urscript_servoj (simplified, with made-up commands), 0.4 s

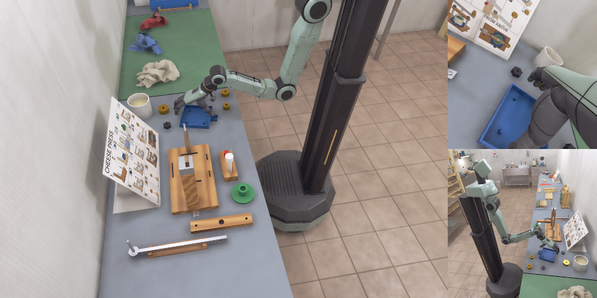R joints -8 4 114 -9 -82 14, 586 57 906, 0 0 -100, 99 -13 0, 115, tips 19 -36 134, 27 147 134, 5 147 135, -16 145 132. Torso joints 698. Base. Camera 436 1217 1969, 1 -66 -75, -100 2 -3
servoj([-0.1407, 0.0693, 1.9883, -0.1635, -1.4324, 0.2425])
rq_move(0)
set_thumb([0.019, -0.036, 0.134])
set_index([0.027, 0.147, 0.134])
set_middle([0.005, 0.147, 0.135])
set_ring([-0.016, 0.145, 0.132])
set_torso([0.698])
set_base([0.000, 0.000, 0.0000])

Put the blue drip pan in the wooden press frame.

servoj([-0.1407, 0.0663, 1.9809, -0.1638, -1.4224, 0.2443])
set_thumb([0.019, -0.037, 0.133])
set_index([0.027, 0.149, 0.133])
set_middle([0.005, 0.148, 0.134])
set_ring([-0.016, 0.150, 0.129])
